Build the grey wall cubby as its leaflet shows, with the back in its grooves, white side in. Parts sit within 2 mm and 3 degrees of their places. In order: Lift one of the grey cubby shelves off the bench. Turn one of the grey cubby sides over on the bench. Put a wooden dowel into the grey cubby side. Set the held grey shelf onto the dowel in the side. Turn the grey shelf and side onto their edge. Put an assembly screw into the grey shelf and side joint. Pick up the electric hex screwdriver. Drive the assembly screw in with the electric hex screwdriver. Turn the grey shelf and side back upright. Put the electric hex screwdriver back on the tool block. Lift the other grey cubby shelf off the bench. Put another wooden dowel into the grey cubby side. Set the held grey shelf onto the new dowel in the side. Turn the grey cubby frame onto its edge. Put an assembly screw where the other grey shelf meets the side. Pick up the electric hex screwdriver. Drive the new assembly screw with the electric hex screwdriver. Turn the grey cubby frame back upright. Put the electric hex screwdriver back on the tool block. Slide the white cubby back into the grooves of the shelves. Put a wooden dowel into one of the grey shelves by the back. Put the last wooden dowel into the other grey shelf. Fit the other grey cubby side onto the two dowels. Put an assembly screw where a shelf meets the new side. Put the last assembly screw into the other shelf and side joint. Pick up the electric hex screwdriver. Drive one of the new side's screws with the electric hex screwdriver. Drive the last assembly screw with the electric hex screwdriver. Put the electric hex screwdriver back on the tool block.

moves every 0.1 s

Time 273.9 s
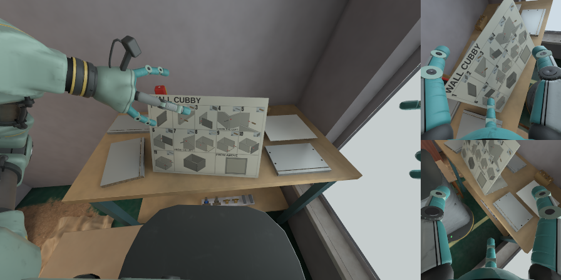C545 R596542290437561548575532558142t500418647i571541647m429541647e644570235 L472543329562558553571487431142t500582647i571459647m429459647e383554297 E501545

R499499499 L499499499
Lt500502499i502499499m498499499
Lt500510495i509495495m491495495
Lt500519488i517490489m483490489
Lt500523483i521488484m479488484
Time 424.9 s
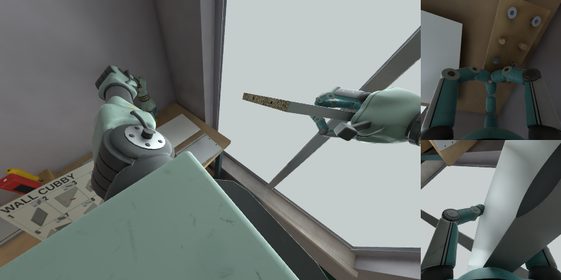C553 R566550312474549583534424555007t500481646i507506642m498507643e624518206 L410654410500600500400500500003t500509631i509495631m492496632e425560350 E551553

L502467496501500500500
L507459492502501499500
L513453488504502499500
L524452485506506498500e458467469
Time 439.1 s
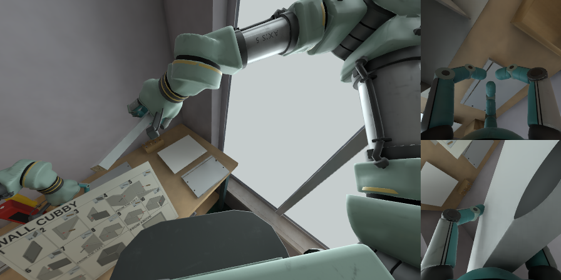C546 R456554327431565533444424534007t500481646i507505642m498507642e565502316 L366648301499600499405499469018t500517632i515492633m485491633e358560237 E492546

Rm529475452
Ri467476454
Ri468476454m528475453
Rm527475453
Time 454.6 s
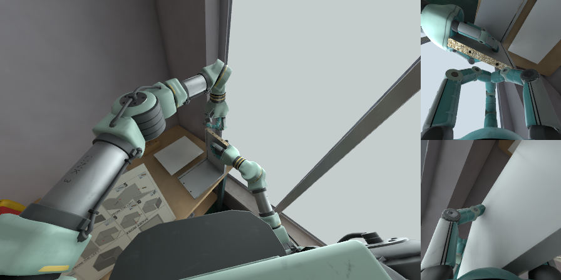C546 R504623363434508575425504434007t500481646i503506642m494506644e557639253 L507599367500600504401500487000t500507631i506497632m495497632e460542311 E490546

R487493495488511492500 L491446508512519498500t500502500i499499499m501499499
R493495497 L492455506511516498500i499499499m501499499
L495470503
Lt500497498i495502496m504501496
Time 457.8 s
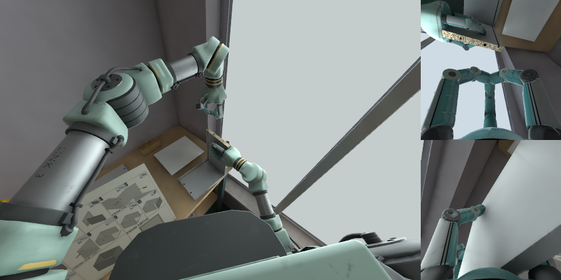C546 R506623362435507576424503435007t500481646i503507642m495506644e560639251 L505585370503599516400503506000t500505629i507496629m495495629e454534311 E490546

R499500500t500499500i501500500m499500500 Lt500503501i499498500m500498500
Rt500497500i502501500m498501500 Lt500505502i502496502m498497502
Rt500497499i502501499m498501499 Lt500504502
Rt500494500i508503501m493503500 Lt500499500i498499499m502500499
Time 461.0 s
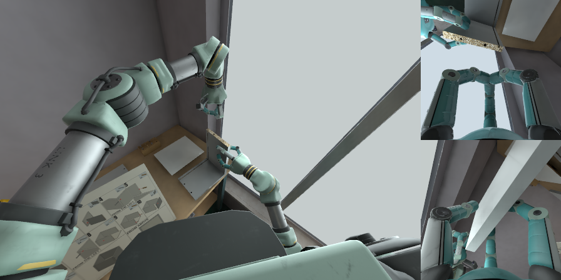C546 R515623352435508576424502435049t500467646i528517646m472516647e567639241 L506585370503599516400503506000t500505629i506495629m494494628e454534310 E490546

R530494464 Lt500483485i477512473m523512474
R520495474 Lt500487488i480510479m520511479
Lt500491491i484508484m516508485
R504498492 Lt500494495i488505490m512506490
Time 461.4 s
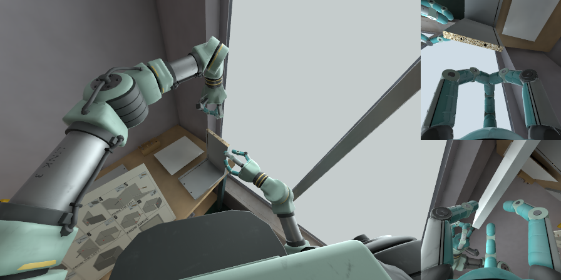C546 R523622343435508576424503435049t500467646i528517646m472516647e574637232 L505585370503599516400503506000t500504629i506495629m494494628e453534311 E490546

Lt500498497i492502494m507503494
Lt500502500i497499499m502500499
Lt500505502i502497502m498497502
hold
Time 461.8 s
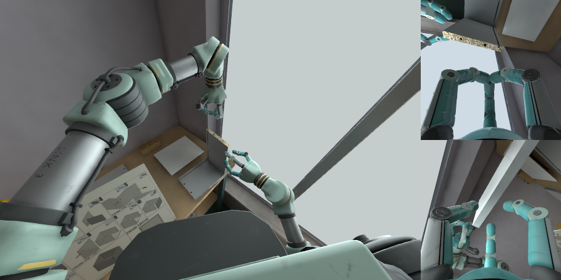C546 R523622342435508576424503435049t500467646i528517646m472516647e575637231 L505585370503599516400503506002t500508630i507493630m493493629e453534311 E490546

Lm498498502
R499499499 Lt500492494i489505490m510506491
R498499499 Lt500481485i477513475m522514476
R497499499 Lt500476478i472516463m528516463
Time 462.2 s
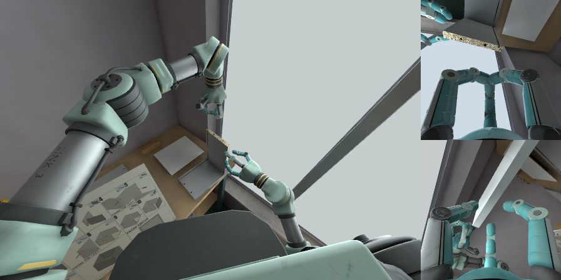C546 R523622342435508576424503435049t500467646i528517646m472516647e575637231 L505585370503599516400503506000t500504628i506494628m494494628e453534311 E490546

Lt500482484i475513471m524513471
R498499499 Lt500486487i478511477m521511476
Lt500490490i482510482m518510482
Lt500493494i485507488m514507488
Lt500497496i490504492m510504492
R499499498 Lt500501499i495501497m505501497
R495499489500497500500 Lt500504502i500498501m500498501
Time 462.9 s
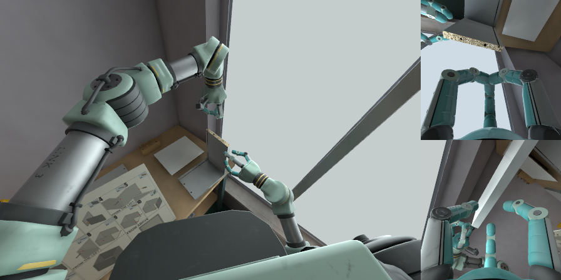C546 R522622342435508576424503435049t500467646i528517646m472516647e574637231 L505585370503599516400503506000t500504628i506494628m494494629e453534311 E490546

R485499468499489499500e512496488 Lt500505503i501497503m498497502
R474498441499480498500e519492476
R469496427499475499500e522490471 Lt500498499i496501498m504501497
R474495435500478500500e518491476 Lt500486489i483509483m517509483
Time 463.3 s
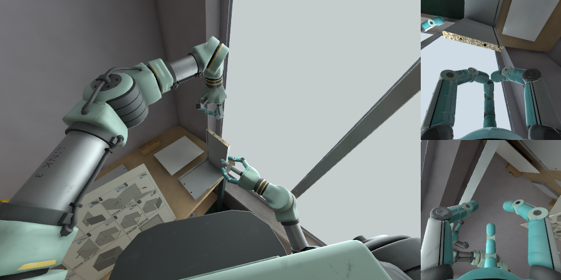C546 R517622329425510565434503425049t500467646i528517646m472516647e578635225 L505585370503599516400503506004t500509631i507492631m492491630e453534311 E490546

R483495458 Lt500478480i475514467m526514467
Lt500480481i474513465m526514465
R496498493 Lt500484486i477511473m523512473
Lt500488489i480510479m520511479
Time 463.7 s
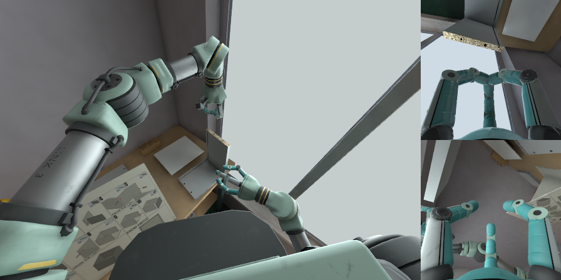C546 R512621319418509556444503417049t500467646i528517646m472516647e581634221 L505585370503599516400503506000t500503628i506493628m494492629e454534311 E490546

R499499498 Lt500492492i483508484m516509484
Lt500495495i487506489m512507489
Lt500499498i492503494m508504494
Lt500502500i496500498m503502498
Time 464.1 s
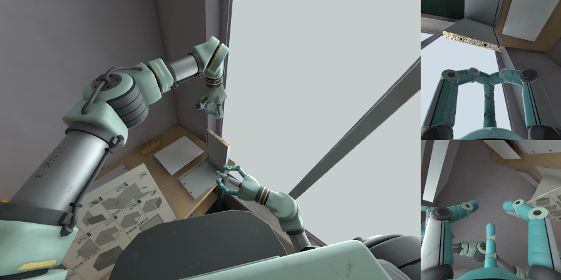C546 R512621319417509556444502417049t500467646i528517646m472516647e581634221 L505585370503599516400503506000t500504628i506494629m494493629e454534311 E490546

R499498499 Lt500506503i501497502m498499502
R498497501501499500500e505499507 Li502497502
R496494502503499501500e510498511
R493490504504499503500e517497516 Lt500493496i491504493m509505492
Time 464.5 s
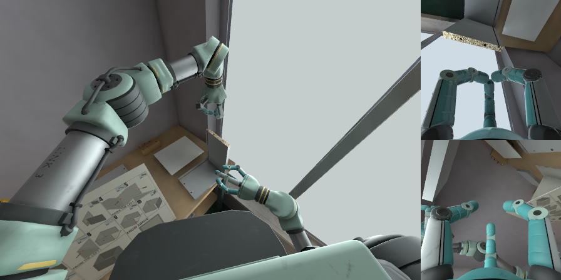C546 R512620319417508555445503417049t500467646i528517646m472516647e582633222 L505585370503599516400503506005t500509631i507491630m492492631e454534311 E490546

R491487506505499504500e523495521 L499499498t500482486i478513477m522513477
R491485508505499506500e529493526 Lt500476477i472516462m528516462
R492485509505499507500e534489530 Lt500482483i475514469m525513470
R494487509504500507500e538485533 Lt500486487i478512476m522511477
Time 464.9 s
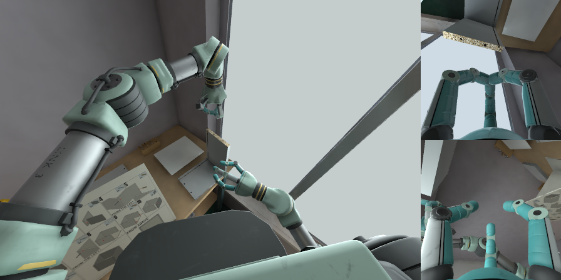C546 R509616322416500555446504416049t500467646i528517646m472516647e590631228 L505585370503599516400503506000t500503628i505493629m493495628e453534311 E490546

R496490510503501507500e542481536 Lt500489490i482510481m519509482
R501494511502503506500e544477537 Lt500493493i485508486m515506487
R506499513500505505500e544473538 Lt500496496i490505491m511504492
R513504514499507504500e544469537 Lt500500499i494502496m506501497
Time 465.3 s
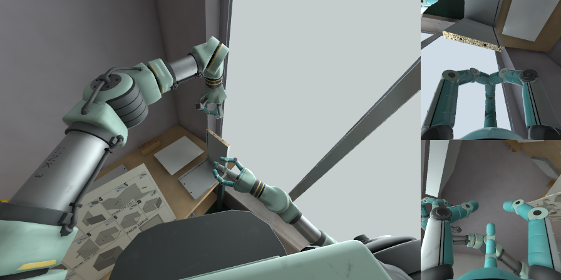C546 R510615326418494557443502418049t500467646i528517646m472516647e602625238 L505585370503599516400503506000t500504628i505494629m493495628e453534311 E490546

R519509515498509503500e542467535 Lt500504502i499499501m501498501
R525513516497510501500e540465532 Lt500506503i502497502m499496503
R530515516497511499500e536465529
R533515516497512497500e531466525 Lt500499500i498500499m502499499
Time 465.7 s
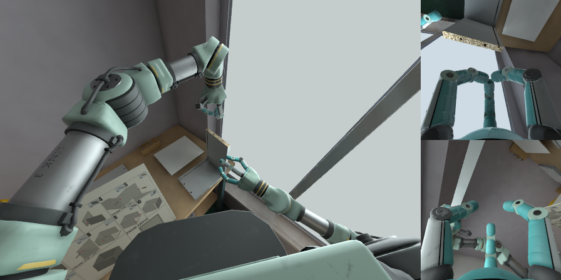C546 R517619331424495565435499424049t500467646i528517646m472516647e615615248 L505585370503599516400503506006t500510631i507491631m492492631e453534311 E490546

R533514515497512496500e526469521 Lt500487490i484509484m515508484
R531513512498511496500e521473516 Lt500478480i475514468m525514468
R527511509498509497500e516479512 Lt500478479i474514463m526514464
R520507506499507498500e511485509 Lt500483484i476512470m524512471
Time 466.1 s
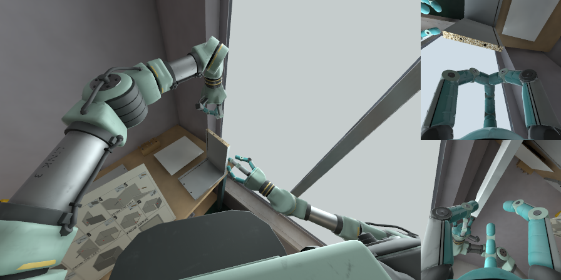C546 R527623335432499573427500432049t500467646i528517646m472516647e622606253 L505585370503599516400503506000t500503628i506493628m493493628e453534311 E490546

Re506491506 Lt500486487i479511476m521511477
R505500501500502499500 Lt500490490i482509481m518509482
R501499500 Lt500494494i486507487m515507488
Lt500497497i490505492m511504493
